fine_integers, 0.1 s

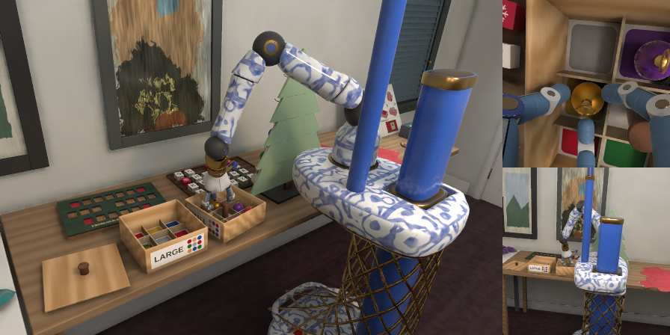R 358 327 51, 26 -19 -95, -92 26 -30, 37, tips 0 -26 147, 23 13 146, -23 13 146. Base. Camera -538 944 707, 69 -59 -43, -63 -78 6
35799,32748,5117,-17927,24154,-4724,3675,0,-2650,14694,2277,1258,14596,-2318,1308,14634,0,0,0

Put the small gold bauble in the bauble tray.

35845,32674,5489,-17923,24150,-4724,4281,0,-2882,14698,2653,1547,14715,-2418,1408,14634,-4,9,1
